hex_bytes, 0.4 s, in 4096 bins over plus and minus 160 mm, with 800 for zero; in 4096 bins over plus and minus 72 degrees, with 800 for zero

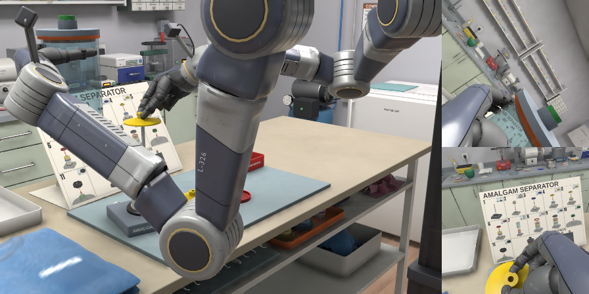R -174 242 1116, -60 75 -26, -39 1 92, 8, tips 16 29 124, 16 60 125, 7 45 62, -10 43 56, -22 42 51. L -282 90 930, 38 -12 92, 92 0 -39, 94, tips 15 7 124, 20 -101 126, 4 -102 126, -13 -102 122, -28 -103 103. Base. Camera 515, 0 28 96, 100 0 0

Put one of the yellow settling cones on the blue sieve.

5F6804A55800800800FFF8008008008008008008008008008008008008008008008008008008008008002C980080080080D7F48008008008007F37FC800800800800800800800
